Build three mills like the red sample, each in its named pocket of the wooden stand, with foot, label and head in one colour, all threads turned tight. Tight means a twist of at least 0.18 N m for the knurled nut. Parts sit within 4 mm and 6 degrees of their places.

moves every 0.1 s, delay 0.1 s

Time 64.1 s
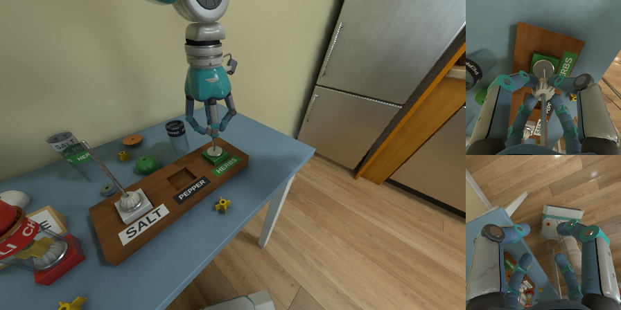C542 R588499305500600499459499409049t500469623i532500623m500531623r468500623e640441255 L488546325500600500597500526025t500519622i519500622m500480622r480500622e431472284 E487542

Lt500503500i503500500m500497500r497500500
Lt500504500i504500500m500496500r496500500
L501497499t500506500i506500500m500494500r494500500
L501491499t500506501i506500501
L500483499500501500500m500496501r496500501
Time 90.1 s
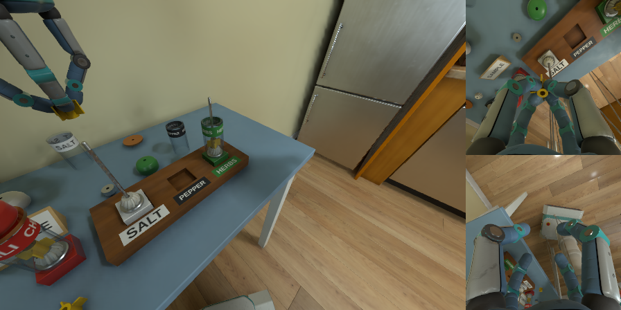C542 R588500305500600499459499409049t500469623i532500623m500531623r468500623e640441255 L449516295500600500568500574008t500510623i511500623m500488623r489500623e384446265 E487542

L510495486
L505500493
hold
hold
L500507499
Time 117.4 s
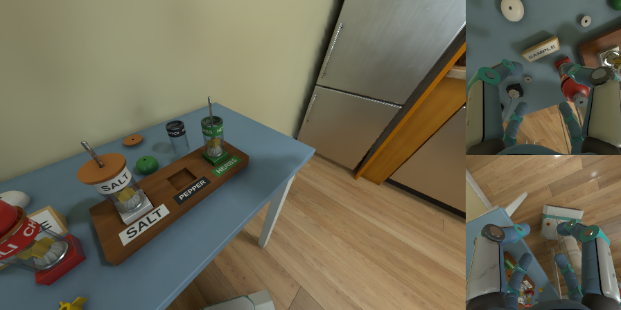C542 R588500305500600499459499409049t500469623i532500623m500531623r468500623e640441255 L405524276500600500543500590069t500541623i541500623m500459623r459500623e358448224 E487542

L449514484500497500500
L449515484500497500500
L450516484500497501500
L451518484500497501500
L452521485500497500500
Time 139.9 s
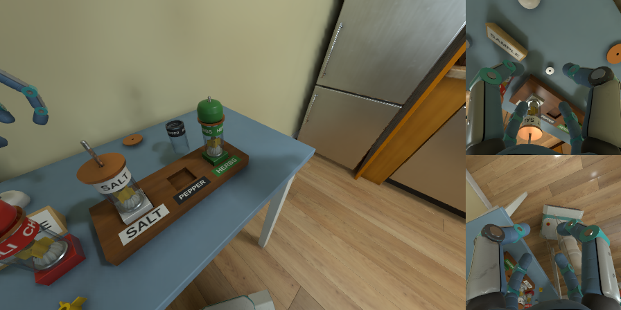C542 R588499305500600499459499409049t500469623i532500623m500531623r468500623e640441255 L411530299500600500434500575067t500540623i540500623m500460623r460500623e367450248 E487542

L452516483500487500500e485503471
L452516483500487500500
L452517483500488500500
L453516483500488500500
L452516483500487500500
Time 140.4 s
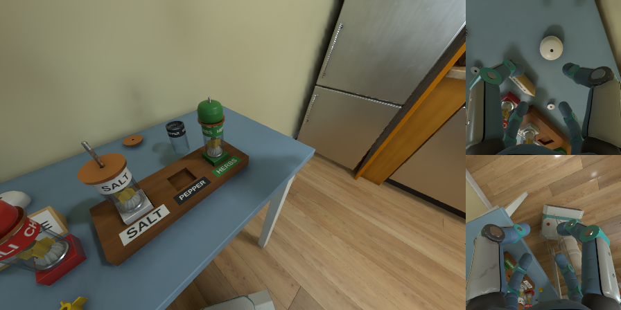C542 R588500305500600500459499409049t500469623i532500623m500531623r468500623e640441255 L385540291500600500418500557067t500540623i540500623m500460623r460500623e359452232 E487542

L452516483500487501500
L452516483500488501500
L453516483500488500500
L453516483500487500500
L452516483500488500500
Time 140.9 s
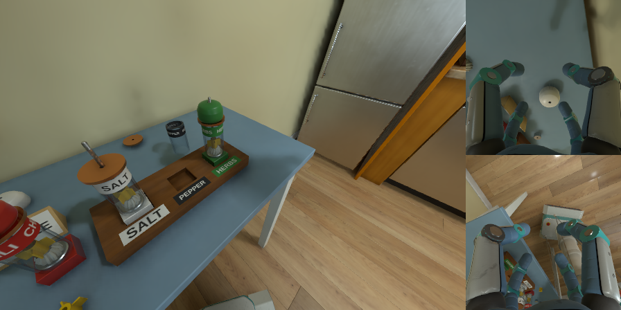C542 R588500305500600499459499409049t500469623i532500623m500531623r468500623e640441255 L359550282500600500407500537067t500540623i540500623m500460623r460500623e356455222 E487542

L452516483500489500500
L455516484500493501500e499510502
L459514486
L469510489
L480506492
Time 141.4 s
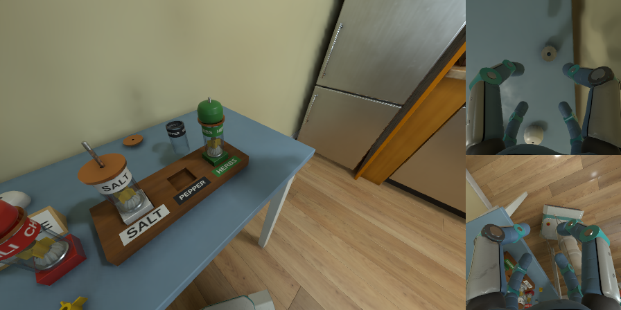C542 R588500306500600500459499409049t500469623i532500623m500531623r468500623e640441255 L334559274500600500402500522067t500540623i540500623m500460623r460500623e355461220 E487542

L490502496
hold
L500499500
hold
L500500500t500496500i496500500m500504500r504500500
L500505500t500489500i488500500m500512500r511500500
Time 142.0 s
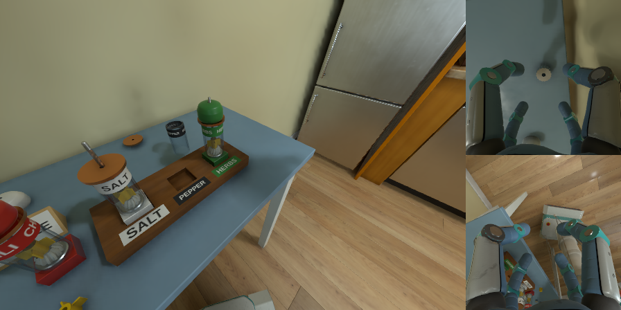C542 R588500305500600500459499409049t500469623i532500623m500531623r468500623e640441255 L329561272500600500402500522067t500540623i540500623m500460623r460500623e355463221 E487542

L500512500t500488500i488500500r511500500
L500518500t500497500i498500500m500502500r502500500
L500521499t500496499i493500498m500507498r507500499
L501518499t500497500i496500500m500503500r502500500
L500511499r504500500
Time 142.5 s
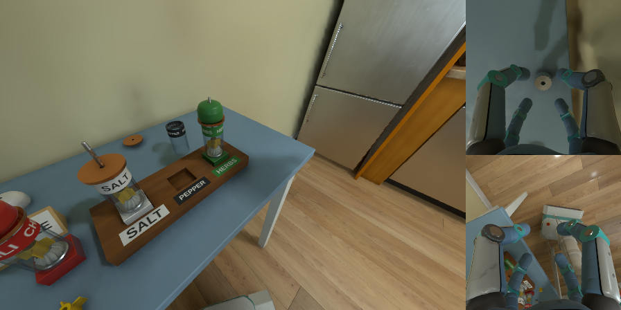C542 R587500305500600500459499409049t500469623i532500623m500531623r468500623e640441255 L328569273500600500402500522048t500531623i531500623m500469623r468500623e355468223 E487542

L500504500t500499500i498500500m500501500
Lt500495499i491500498m500509498r509500498
Lt500499500i498500500m500502500r501500500
Lt500495499i493500498m500507498r506500498
Lt500498501i499500501m500501501r501500501
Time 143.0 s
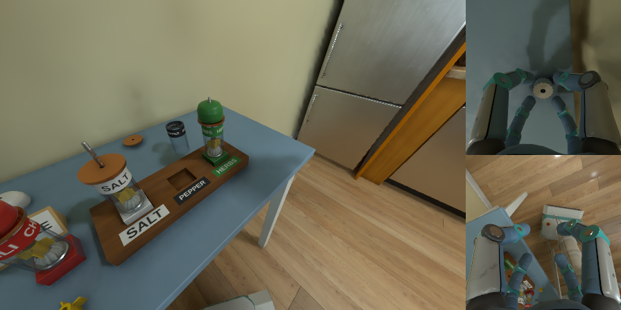C542 R588500305500600500459499409049t500469623i532500623m500531623r468500623e640441255 L328572273500600500402500522035t500525622i523500622m500477622r476500622e356471224 E487542

Lt500490501i490500501m500509501r509500501
Lt500490501m500508502r508500502
Lt500488500i489500500m500510500r510500500
Lt500499499i498500499m500502499
Lt500494496i490500494m500510494r509500495
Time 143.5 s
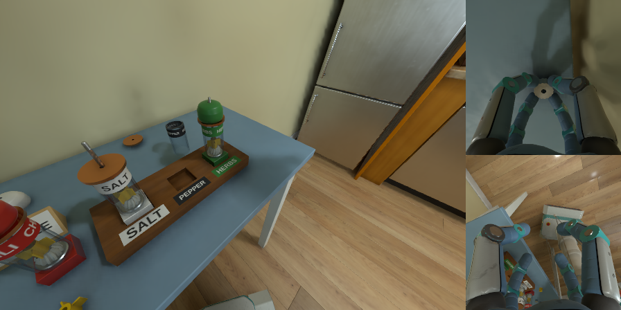C542 R588500305500600500459499409049t500469623i532500623m500531623r468500623e640441255 L328572273500600500402500522021t500517624i517500624m500482624r481500624e356471224 E487542

Lt500488492i481500489m500519489r517500490
Lt500486492i479500488m500520489r519500489
Lt500489494i484500491m500515492r515500492
L501491500t500490495
L504483501m500516492
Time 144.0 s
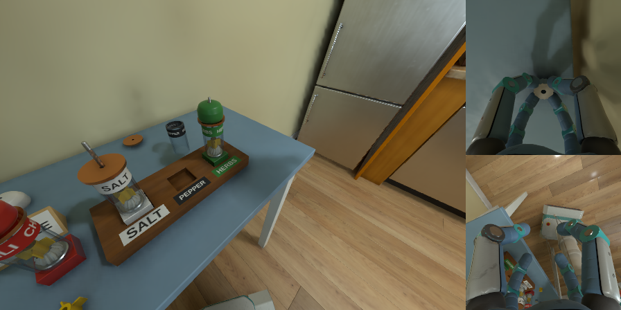C542 R588500305500600499459499409049t500469623i532500623m500531623r468500623e640441255 L328572272500600500402500522019t500516623i516500623m500483623r483500623e356471224 E487542

L515478505
L529477509
L539477513500499500500
L545477515
L547478516500499499500
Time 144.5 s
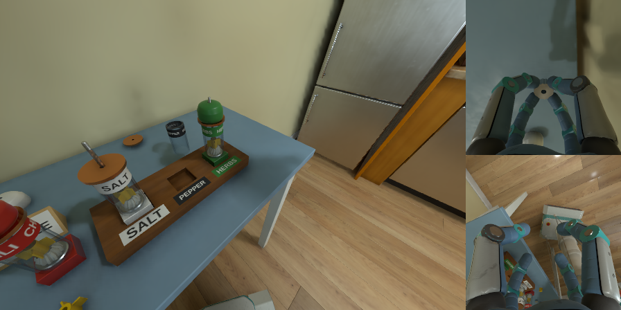C542 R588500305500600500459499409049t500469623i532500623m500531623r468500623e640441255 L339562276500600500402500521020t500516623i516500623m500483623r483500623e355462222 E487542

L548479516e503486506
L549480516500499500500e504488511
L549480517500499500500e504491512
L548480517e505493515
L549481517e507493520
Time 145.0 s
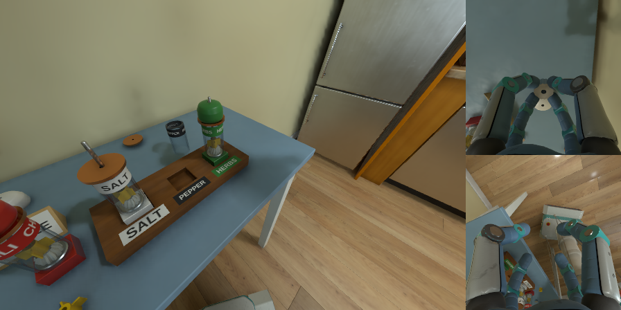C542 R587500305500600499459499409049t500469623i532500623m500531623r468500623e640441255 L363552284500600500402500520020t500516623i516500623m500483623r483500623e357455226 E487542

L549482516500499500500
L549482516
L549482516500499499500
L549482517
L549482517
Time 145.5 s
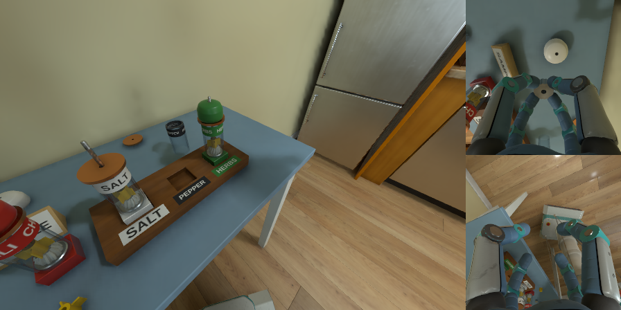C542 R587499305500600500459499409049t500469623i532500623m500531623r468500623e640441255 L392541293500600500402500518020t500516623i516500623m500483623r483500623e361452237 E487542

L550482516500499500500e519494532
L550482516e522494533
L549482516e524495532
L549483516e527493531
L549483517500499499500
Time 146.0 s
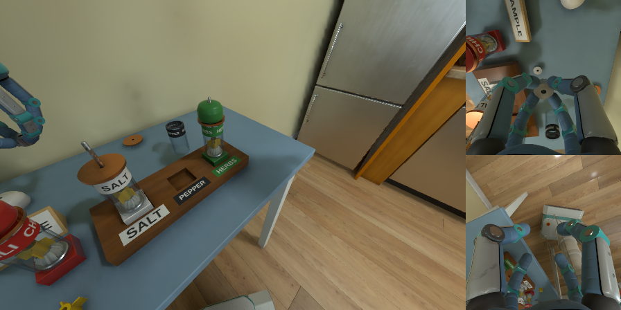C542 R588500305500600500459499409049t500469623i532500623m500531623r468500623e640441255 L419533302500600500401500517020t500516623i516500623m500483623r483500623e372449254 E487542

L549483517
L549483516501499500500
L550483516501499500500
L550483516
L550484516500499500500
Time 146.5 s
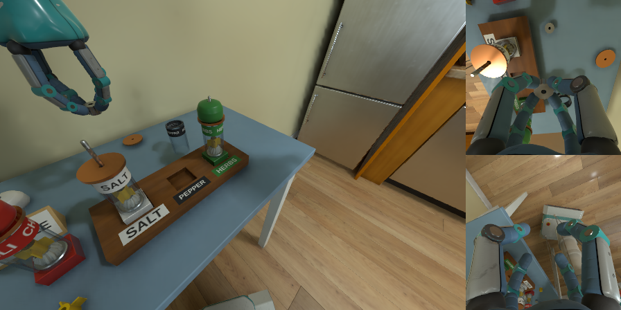C542 R588499305500600500459499409049t500469623i532500623m500531623r468500623e640441255 L446524311500600500401500516020t500516623i516500623m500483623r483500623e390446270 E487542

L549484517
L550485516
L550486516500499499500
L548489515i485499492r516500491
L544491514
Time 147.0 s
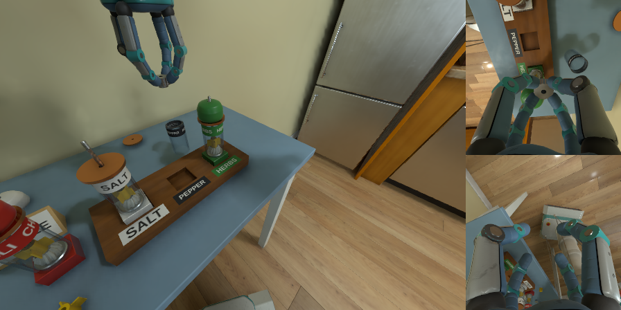C542 R588499305500600500459499409049t500469623i532500623m500531623r468500623e640441255 L473516320500600500401500514020t500516623i516500623m500483623r483500623e414446280 E487542

L533497511
L521501507
L509502503501499500500
L502500500
hold
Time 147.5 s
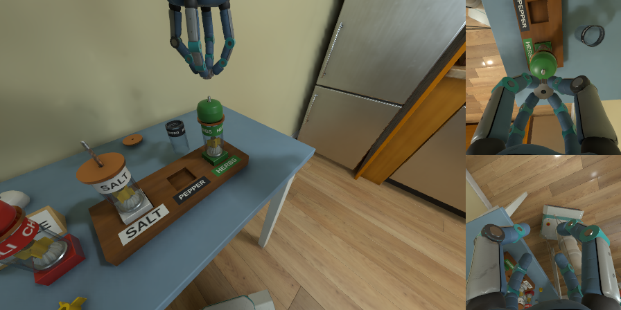C542 R588499305500600500459499409049t500469623i532500623m500531623r468500623e639441255 L488515325500600500401500514020t500516623i516500623m500483623r483500622e430448283 E487542

hold
L500506498
L499513497
L499516497
L500515499
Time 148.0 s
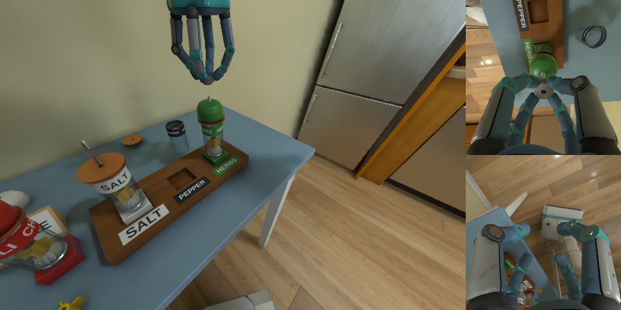C542 R588499305500600499459499409049t500469623i532500623m500531623r468500623e640441255 L488518324500600500401500513020t500516623i516500623m500483623r483500622e429450283 E487542

L501512499
L500507499
L500502499
hold
hold
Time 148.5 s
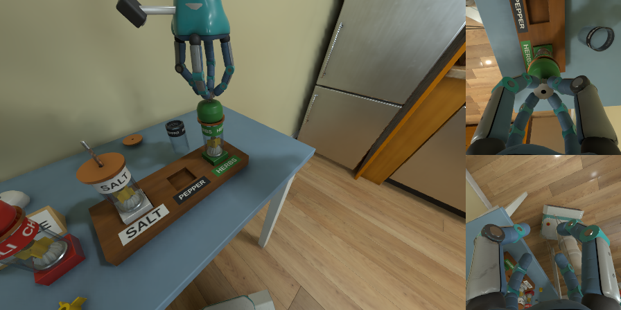C542 R587499305500600499459499409049t500469623i532500623m500531623r468500623e640441255 L488524324500600500401500513020t500516623i516500623m500483623r483500622e429453284 E487542

L500499499500523500500
L500500499500547500500
L499500500500556500500i484499492m501517491r516499491
L500499500500556500500t500488494i482499490m501519490r518499490
L500499499500556500500i482499490m501519490r518499490
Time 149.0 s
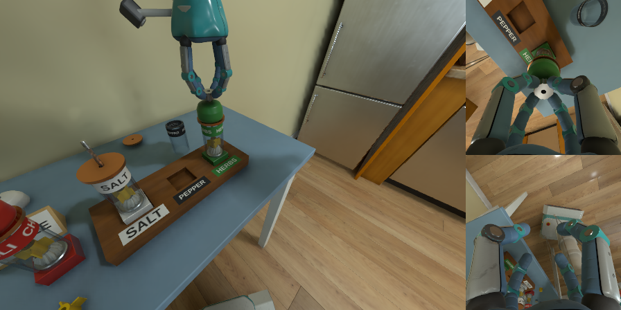C542 R587499305500600499459499409049t500469623i532500623m500531623r468500623e640441255 L488525324500600500422500562020t500516623i516500623m500483623r483500622e429455284 E487542

L500499499501556500500i482499490m501519490r518499490
L500499499501556500500i482499490m501519490r518499490
L500499499500556500500i482499490m501519490r518499490
L500499499500556500500i482499491m501519490r518499490
L500499499500556500500i482499490m501518490r518499490
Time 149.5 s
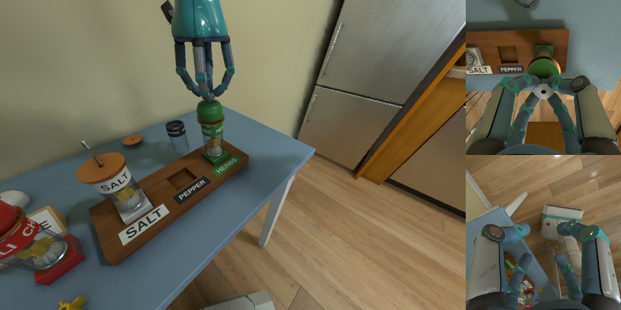C542 R588499305500600499459499409049t500469623i532500623m500531623r468500623e640441255 L488525324500600500514500599019t500516623i516500623m500483623r483500622e428458284 E487542

L500499499500556500500i482499490m501518490r518499490
L500499499500557500500i482499490m501519490r518499490
L500499499500557500500i482499490m501519490r518499490
L500499499500556500500i482499490m501519490r518499490
L500499499500556500500i482499491m501519490r518499490
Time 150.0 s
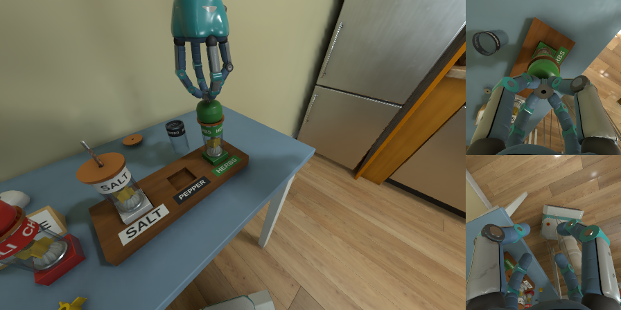C542 R588499305500600499459499409049t500469623i532500623m500531623r468500623e640441255 L488525324500600500593500538019t500516623i516500623m500483623r483500622e428460284 E487542

L500499499500556499500i482499491m501519490r518499490
L500499499500556499500i482499491m502519490r518499490
L500499499500556500500i482499490m502519490r518499490
L500499499500557500500i482499490m502518490r518499490
L500499499500557500500i482499490m502518490r518499490
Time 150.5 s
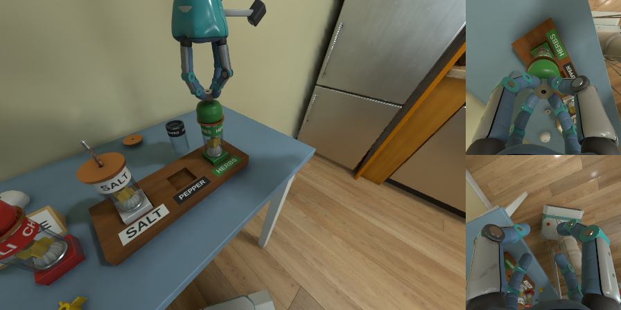C542 R588499305500600499459499409049t500469623i532500623m500531623r468500623e640441255 L488525324500600500580500440019t500516623i516500623m500483623r483500622e427462284 E487542

L499499499500556500500i482499490m502518490r518499490
L500499499500556500500i482499490m502518490r518499490
L500499500500556500500i482499490m502519490r518499490
L500499500501556500500i482499490m502519490r518499490
L500499499501556500500i482499490m502519490r518499490
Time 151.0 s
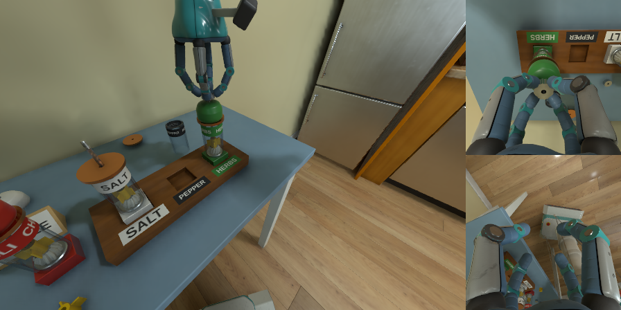C542 R588499305500600500459499409049t500469623i532500623m500531623r468500623e640441255 L488525324500600500498500400019t500516623i516500623m500483622r483500622e427463285 E487542

L499499499500553500500i482499490m502519490r518499490
L499499499500534500500i482499490m502519490r518499490
L500499500i482499490m502519490r518499490
Li482499490m502519490r518499490
Li482499490m502519490r518499490
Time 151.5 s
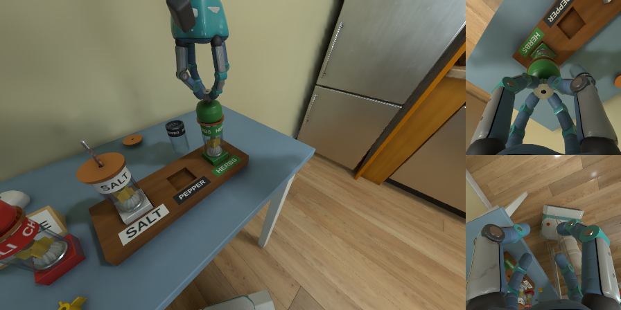C542 R588499305500600499459499409049t500469623i532500623m500531623r468500623e640441255 L488525324500600500426500433019t500516623i516500623m500483623r483500622e427463284 E487542

L500499499t500491496i486499493m501514493r514499493
Lt500497499i495500498m501505498r505500498
L500499499500501500500t500501500i501500500m500499500r499500500
Lt500502500i502500500m500498500r498500500
L500499499500496500500t500503500i503500500m500497500r497500500
L500499499500476500500t500504500i504500500m500496500r496500500
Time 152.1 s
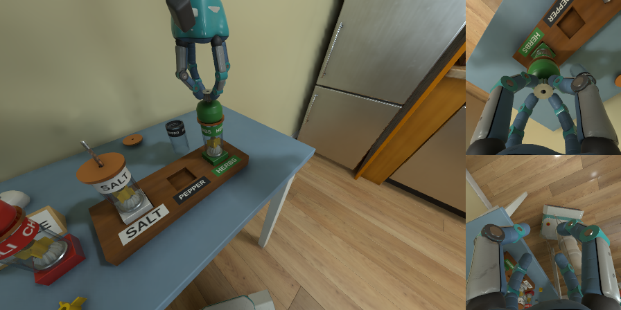C542 R588499305500600500459499409049t500469623i532500623m500531623r468500623e640441255 L488525324500600500426500433023t500518623i518500623m500481623r481500623e427463285 E487542

L500499500500456500500t500505500i506500500m500495500r496500500
L500499500500447500500
L500498499500445500500i503500500m500498500
L500498499500444500500
L500498499500444500500
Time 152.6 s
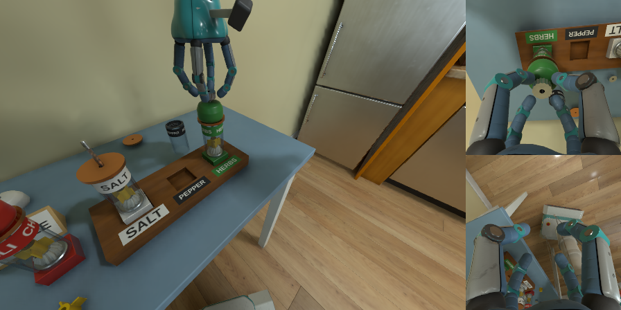C542 R588499305500600499459499409049t500469623i532500623m500531623r468500623e640441255 L488525324500600500501500400034t500523623i524500623m500476623r477500623e427463284 E487542

L500499499500444500500
L500499499500444500500
L500499499500444500500
L500498500500444500500
L500498500500445500500
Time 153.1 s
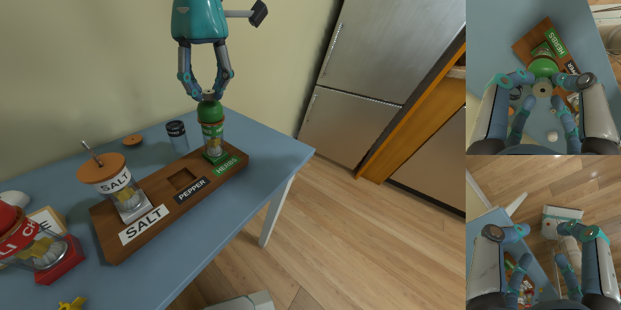C542 R588499305500600499459499409049t500469623i532500623m500531623r468500623e640441255 L488525324500600500587500450034t500523623i524500623m500476623r477500623e427462284 E487542

L501499499500445500500
L501499499500444500500e502495500
L500499499500444500500
L500498499500444500500
L500499499500444500500
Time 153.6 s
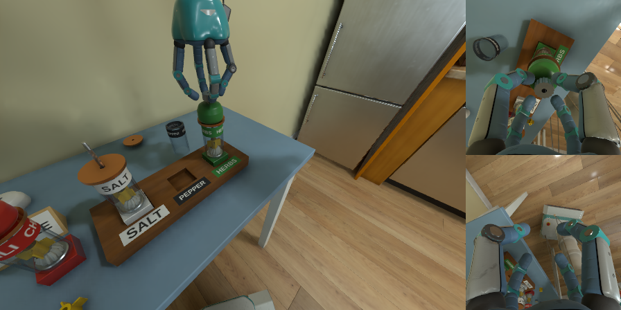C542 R588500305500600500459499409049t500469623i532500623m500531623r468500623e640441255 L488526324500600500587500548034t500523623i524500623m500476623r477500623e428460284 E487542

L500499499500444500500
L500499499500444500500
L500498499500444500500
L500498499500445500500
L500499500500445500500
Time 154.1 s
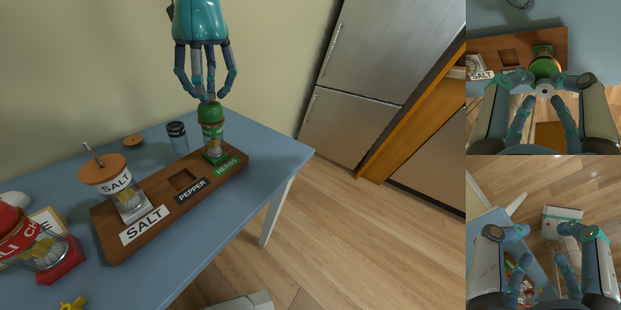C542 R588500305500600499459499409049t500469623i532500623m500531623r468500623e640441255 L488526324500600500503500600034t500523623i524500623m500476623r477500623e428459284 E487542

L500499500500444500500
L501498499500444500500
L500498499499444500500e502493499
L500499499500444500500
L500499499500444500500
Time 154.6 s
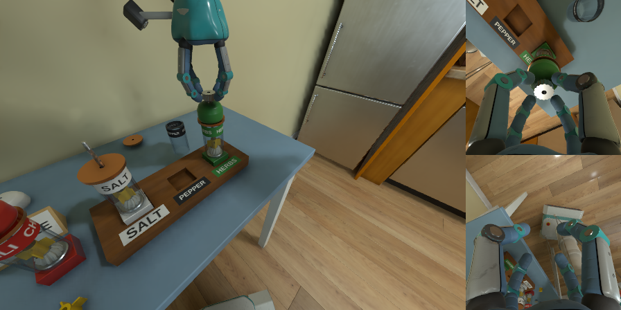C542 R587500305500600499459499409049t500469623i532500623m500531623r468500623e640441255 L488525324500600500416500554034t500523623i524500623m500476623r477500623e429456284 E487542

L500499499500444500500
L500498500500448500500
L501498499500468500500
L501499499500488500500
L500499499
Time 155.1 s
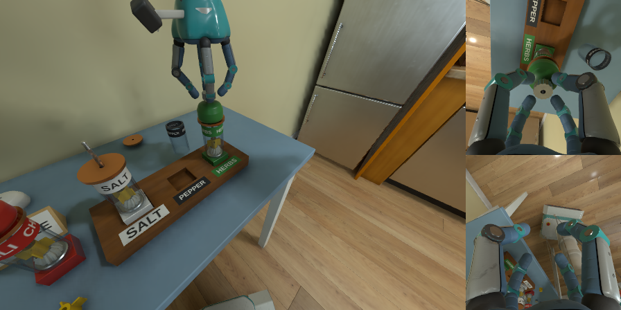C542 R588500305500600500459499409049t500469623i532500623m500531623r468500623e640441255 L488525324500600500403500476034t500523623i524500623m500476623r477500623e430453284 E487542

hold
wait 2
Lt500495500i495500500m500505500r504500500
hold
Lt500495500i495500500
L500499499500504500500t500495500i495500500m500505500r504500500
